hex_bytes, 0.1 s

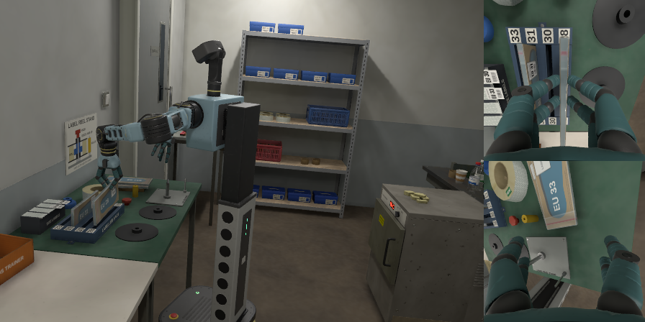R -401 552 2105, -21 89 -40, 15 44 89, 112, tips 19 -66 131, 19 66 131, -19 66 131, -19 -66 131. L -502 544 1579, 1 99 11, 100 0 -7, 7, tips 19 10 130, 19 -12 131, -19 -13 131, -19 10 131. Base. Camera 1533, 2 25 97, 100 -8 0

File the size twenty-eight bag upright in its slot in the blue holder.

8008008008008008000008008008008008008008008008008008008007F27FF83D800800800FFF800800800800800800800800800800800800800800800
